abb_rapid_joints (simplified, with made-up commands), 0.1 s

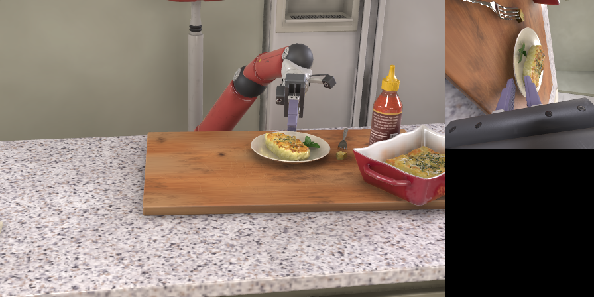R joints -10 31 -62 51 4 56 118, 625 -340 968, 41 -76 -50, 24 -44 86, 19. Torso joints 177. Camera 1378 -1651 1539, -54 75 -39, 80 59 2
MoveAbsJ [-9.9,31.2,-62.3,50.7,4.0,56.1,117.7], v10, fine, tool0;
g_MoveTo 19.1;
Set_torso [177.3];

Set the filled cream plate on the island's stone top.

MoveAbsJ [-7.5,32.4,-61.1,49.7,5.2,55.4,117.1], v100, fine, tool0;
